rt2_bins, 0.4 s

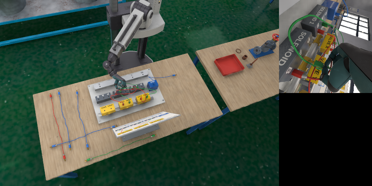R 561 -354 929, 86 -30 -42, 34 94 2, 0, tips 17 38 105, 20 54 102, 7 33 72, -8 30 65, -17 31 58. Base. Camera 1194 -564 2276, -38 23 -90, 36 93 9

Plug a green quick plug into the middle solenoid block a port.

0 128 131 124 128 128 128 255 128 128 128 128 128 128 128 128 128 128 128 128 128 128 128 128 128 128
